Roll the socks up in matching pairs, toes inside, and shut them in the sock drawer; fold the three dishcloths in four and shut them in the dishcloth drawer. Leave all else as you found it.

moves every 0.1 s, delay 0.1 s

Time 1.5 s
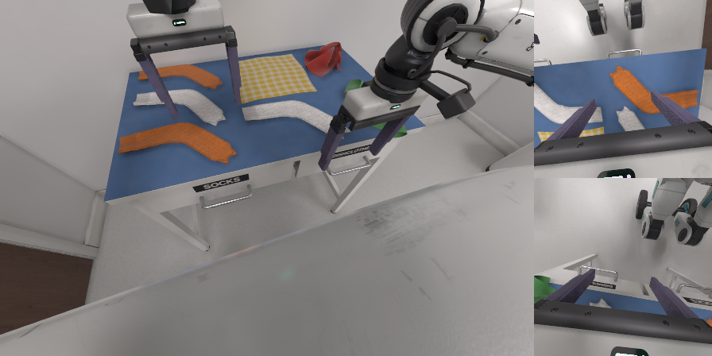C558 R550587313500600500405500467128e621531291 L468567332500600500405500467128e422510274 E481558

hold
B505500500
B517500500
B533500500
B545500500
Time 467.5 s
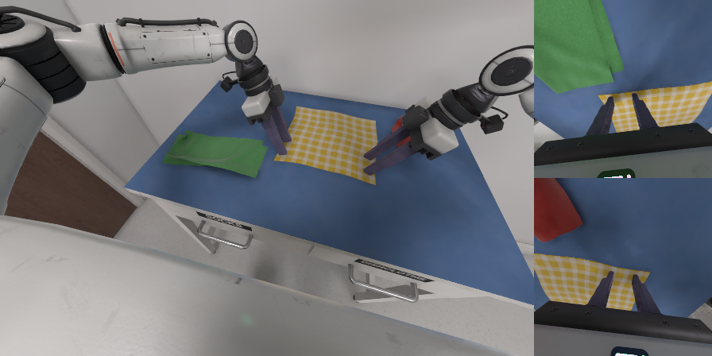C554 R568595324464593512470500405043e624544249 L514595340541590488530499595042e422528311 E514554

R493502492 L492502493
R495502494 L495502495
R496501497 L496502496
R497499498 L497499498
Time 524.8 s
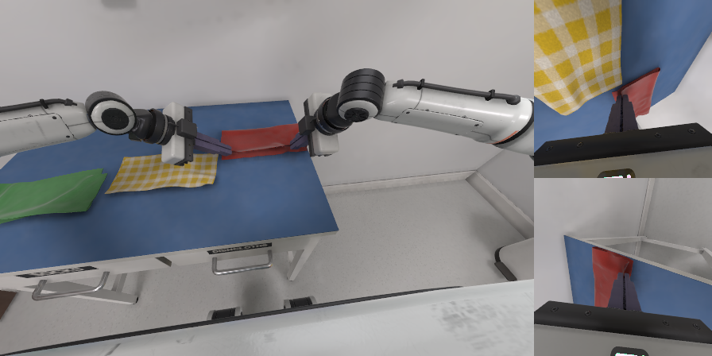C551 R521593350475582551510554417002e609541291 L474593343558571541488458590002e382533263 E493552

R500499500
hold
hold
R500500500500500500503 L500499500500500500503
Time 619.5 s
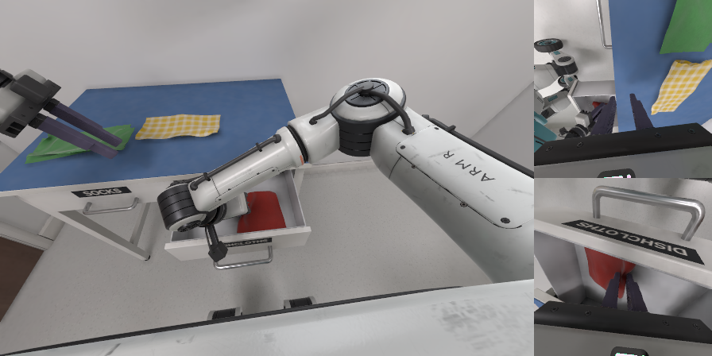C551 R484623310523587544406531488015e536539302 L411576326548587513474500597033e378505244 E493552

R499500500
R497500500500500501500
R494499499500500502500
R491499499499500504500
R489500498499500505503
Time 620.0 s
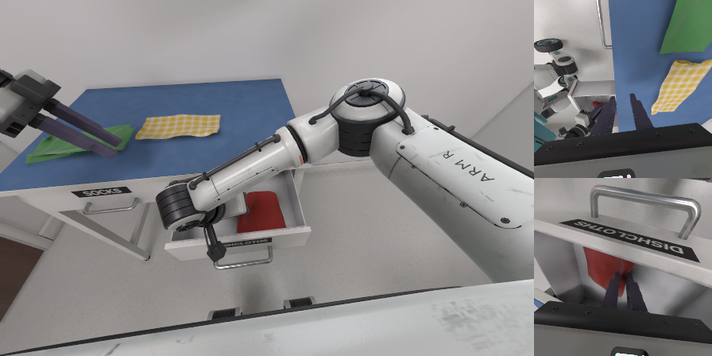C551 R482623310522587544405530488015e535539302 L411576326548587513474500597033e378505244 E493552

R490500498499500506500
R491498498499500506500
R494492499499500505500
R496487499499500504500
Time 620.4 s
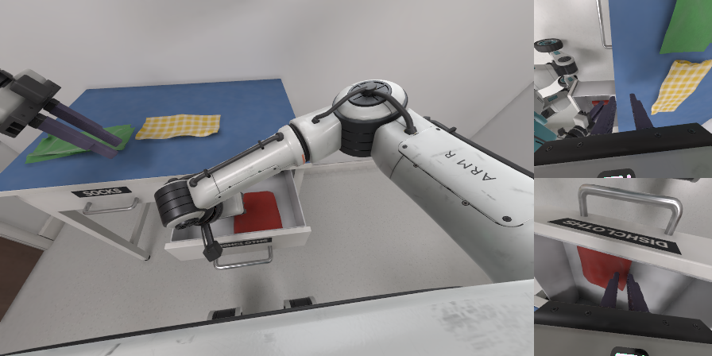C551 R478623310514589542403521488018e537539302 L411576326548587513474500597033e378505244 E493552

R497480499499500504500
R499475499499500504503e511484503 Le500501500
R501473500498500505500e516482504
R503472501498500506500
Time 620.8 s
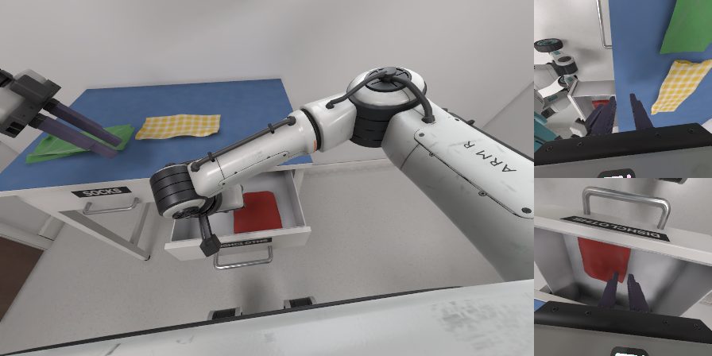C551 R477614309508591541402515487021e541534304 L411576326548587513474500597033e378505244 E493552

R506469502499500506500
R508467503499500506504
R510467504498500507500
R511469505498500507500
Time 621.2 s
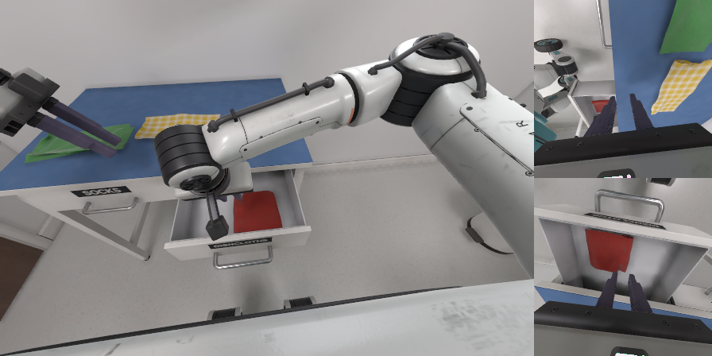C551 R479600310499592539401505487025e551527305 L411575326548587513474500597033e378505244 E493552

R512474505498501507500
R513478506499500508504
R516483509499500509500e540498498
R520486514498500510500e546502495
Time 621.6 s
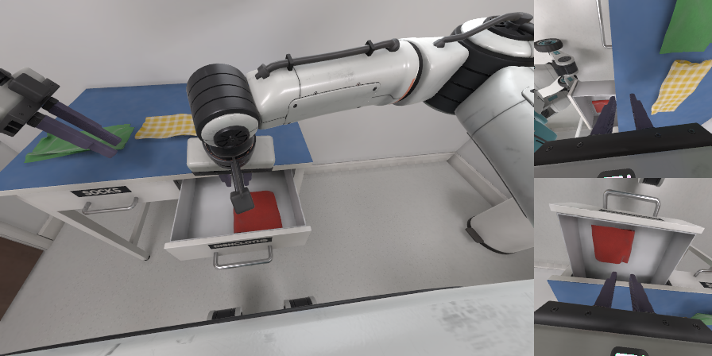C551 R484588312489592537401494487030e566524306 L411575326548587513474500597033e378505244 E493552

R525488520498500511500e554507490
R529490526498500512500e560511484
R532490531498500513500
R535491534498500513504
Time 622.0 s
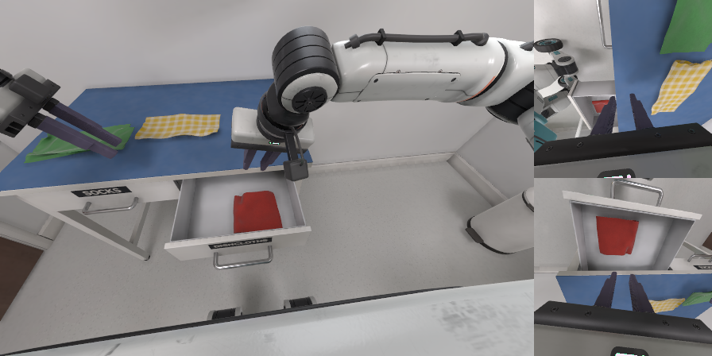C551 R495581321472590534404475487029e589526301 L411576326548587513474500597033e378505244 E493552

R535492536498501513500
R534493535499501513505
R532493533499500512500
R529494530499500510500
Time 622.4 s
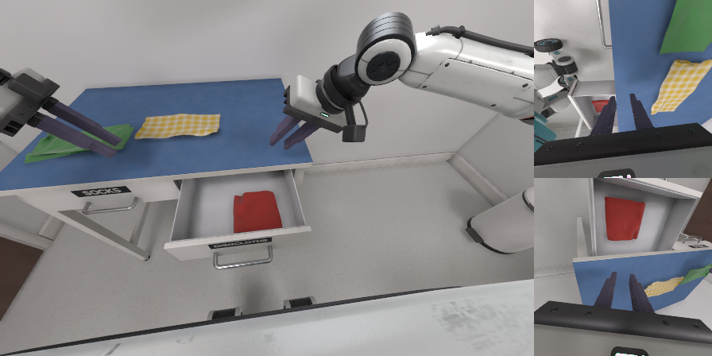C551 R511578336454583532411455489034e611534289 L411575326548587513474500597033e378505244 E493552

R523496524499500508500
R517497518500500506500
R509498510500500504500
hold
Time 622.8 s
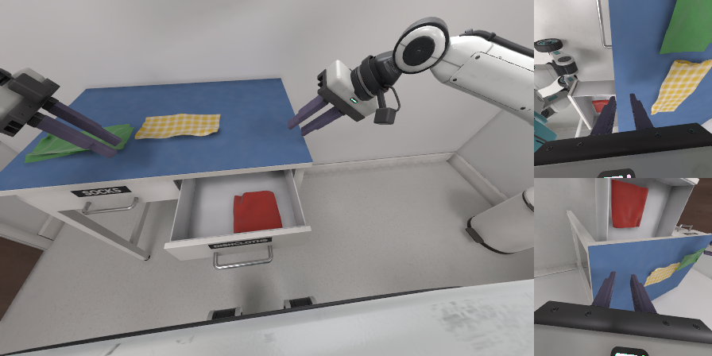C551 R521575347443576530418443489034e618538283 L411575326548587513474500597033e378505244 E493552

hold
hold
hold
hold
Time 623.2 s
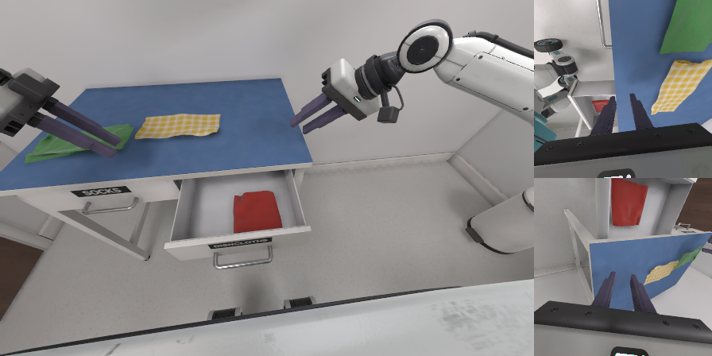C551 R522575348442576530419442489034e619538282 L411575326548587513474500597033e378505244 E493552

hold
R499500499
hold
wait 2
B505500500
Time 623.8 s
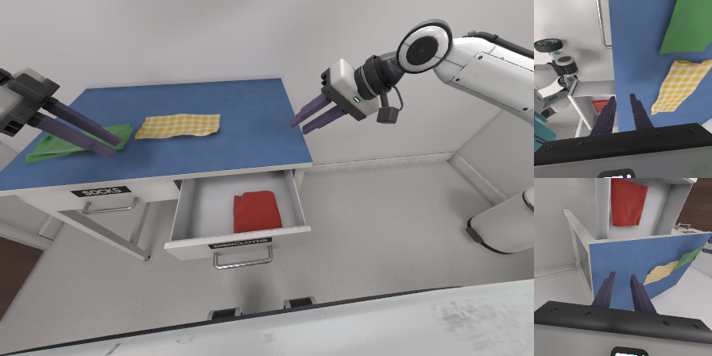C551 R522575348442576530419442489034e619538282 L411575326548587513474500597033e378505244 E493552

B517500500
B530500500
B534500500
B528500500
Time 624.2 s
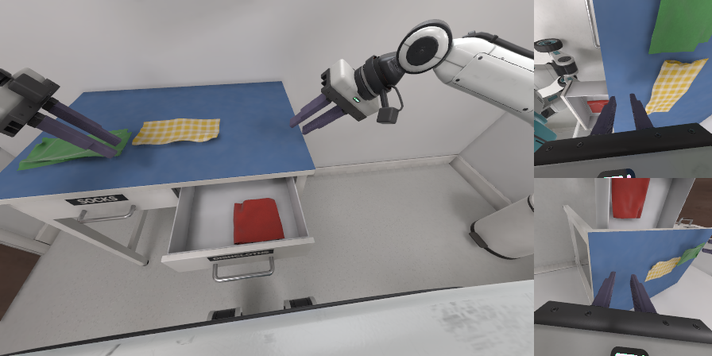C551 R522575348442576530419442489034e619538282 L411575326548587513474500597033e378505244 E493552

hold
R500499499
hold
hold
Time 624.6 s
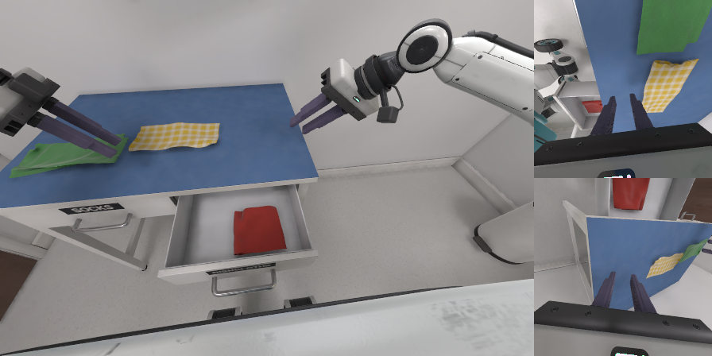C551 R522575348442576530419442489034e619538283 L411575327548587513475500597033e378505244 E493552

hold
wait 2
L499500500
L497498499500499500500
L493496499501498500500
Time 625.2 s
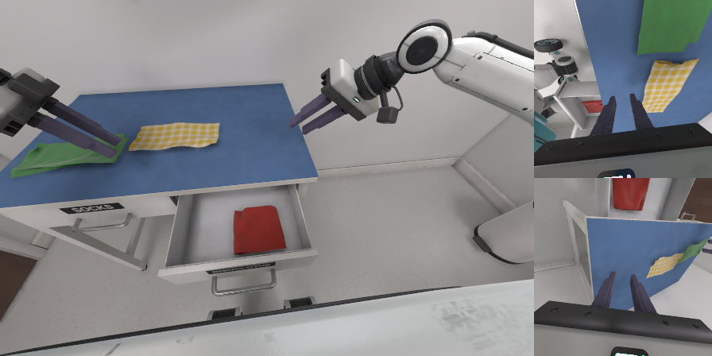C551 R522575348442576530419442489034e619538282 L411575326548587513474500597033e378505244 E493552

L489495498502498500500
L486493497502497500500
L483492496501496500500
L481490495502496500500e496497487
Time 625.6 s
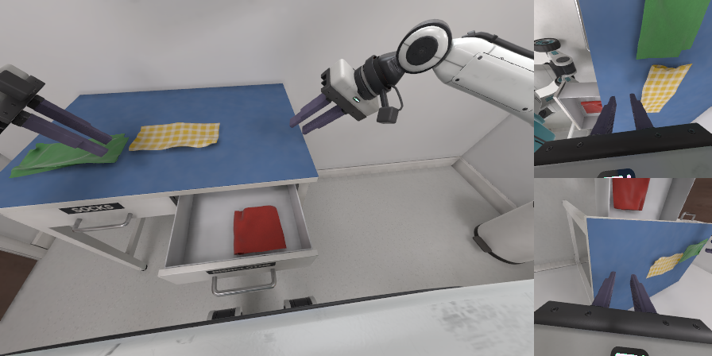C551 R522575348442576530419442489034e619538282 L407573325548586517471498596033e376505240 E493552

L478489494503495500500e496496483
L476489493503494500500
L475489491503494499500
L475489490503494498500
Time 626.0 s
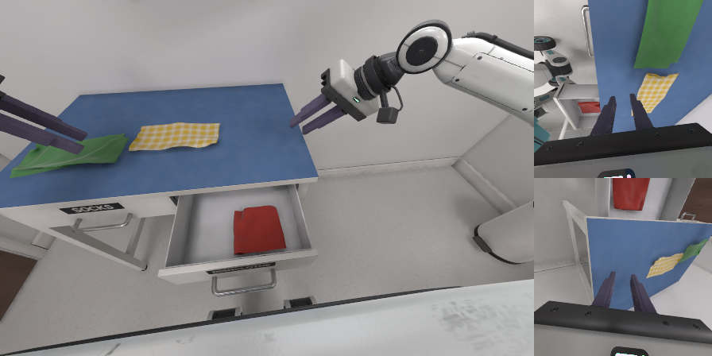C551 R522575348442576530419442489034e619538282 L398569323547585523464495593033e374505232 E493552

L475491488503493498500e493506478
L476492487503493497500e494507477
L478493487504494496500e493512477
L480495487504494495500e493515478
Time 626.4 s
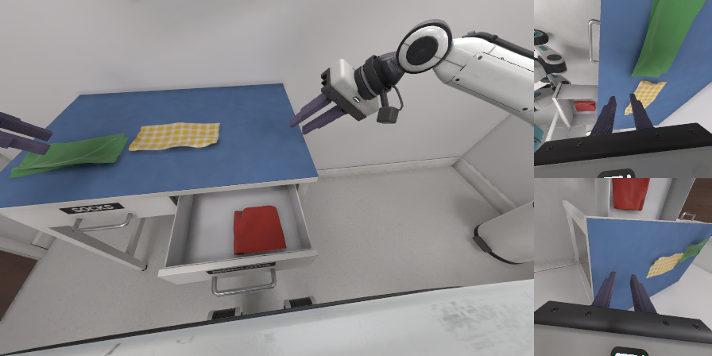C551 R522575348442576530419442489034e619538282 L386564318547582533453491588033e370508222 E493552

L483498488504494495500e493518480
L487500489504495494500e494520481
L491502491504497493500e494524486
L495504493504498492500e495527488
